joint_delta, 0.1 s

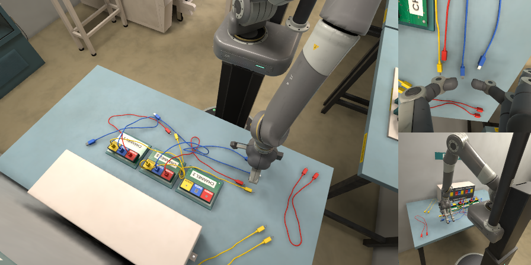R joints -50 43 -26 125 -110 -30 -26, 430 219 70, -1 10 -99, -100 -10 0, 27, tips 0 -26 158, 30 123 158, 0 24 160, -30 124 157. Torso joints 902. Base. Camera 778 136 839, -44 -20 -87, -43 90 1

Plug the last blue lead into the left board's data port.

R519503511496509493481501t500500500i500502498m500500501r500500501 B500500500
